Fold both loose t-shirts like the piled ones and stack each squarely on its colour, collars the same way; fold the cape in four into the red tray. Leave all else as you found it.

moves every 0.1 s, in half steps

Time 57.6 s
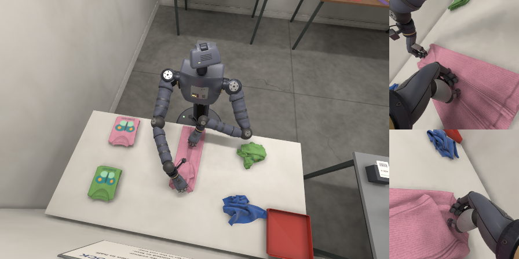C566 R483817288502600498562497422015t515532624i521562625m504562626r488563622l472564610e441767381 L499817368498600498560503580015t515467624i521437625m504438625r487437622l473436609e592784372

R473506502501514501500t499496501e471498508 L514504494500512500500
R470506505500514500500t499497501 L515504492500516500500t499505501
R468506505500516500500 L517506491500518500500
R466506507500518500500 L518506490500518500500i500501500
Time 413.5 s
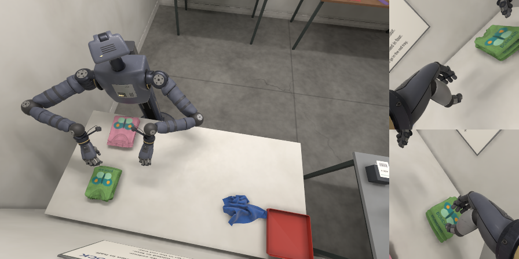C566 R358766319504600492537491408041t515519624i521575625m504575626r488576621l472578609e272716378 L430765322497600492531509595041t514481624i521425625m504425625r487425621l473422610e506750383

B494500540
B493500546
B493500552
R501498501 B492499557
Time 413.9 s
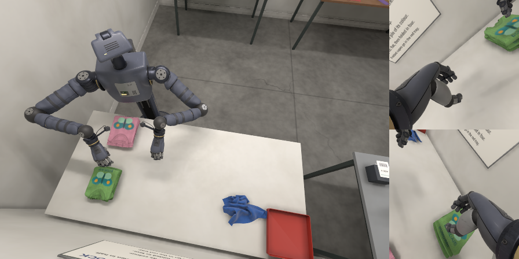C566 R375766319505600492549491413041t515519624i521575625m504575626r488576621l472578609e282716365 L447765330498600492518509598041t514481624i521425625m504425625r487425621l473422610e514750401

R503498503 L503500503 B491499562
L503500503500498500500 B490499567
B490499571
R500500500 B489499575
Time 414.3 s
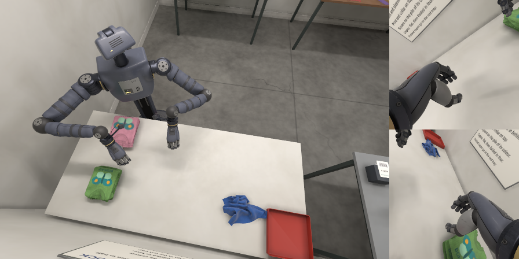C566 R401765322506600493566491425041t515519624i521575625m504575626r488576621l472578609e301716348 L469765348500600491498509600041t514481624i521425625m504425625r487425621l473422610e520750431

B489499578
R501500501 B489499580
B488499582
B488499584
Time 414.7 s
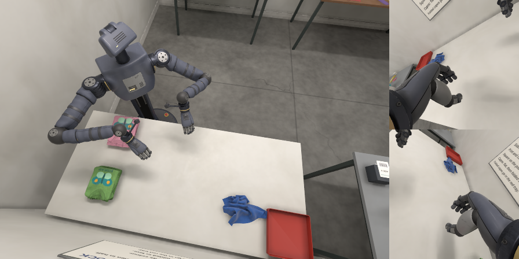C566 R430765332507600495582491443041t515519624i521575625m504575626r488576621l472578609e327716334 L490766374502600492474509596041t514481624i521425625m504425625r487425621l473422610e520750466

B488499585
B488499584
B488499583
B488499582
